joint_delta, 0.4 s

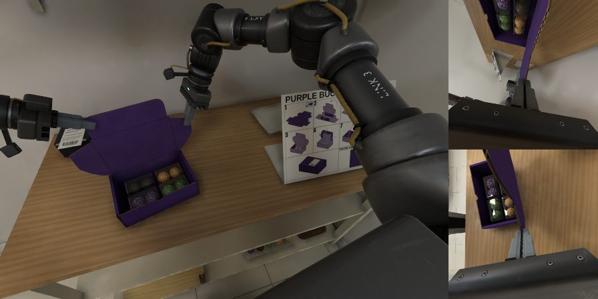R joints 108 19 -114 68 -59 38 -126, 641 -129 188, -3 40 -91, 100 9 0, 2. L joints 89 39 -76 86 -53 31 66, 619 117 272, 8 -85 -53, 100 9 0, 2. Torso joints 748. Base. Head -24 46. Camera 124 -32 585, 64 -28 -72, -40 -91 0

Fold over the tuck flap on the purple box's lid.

R500500500500500501499498 L480534512585544416462498 B500500500 E501500
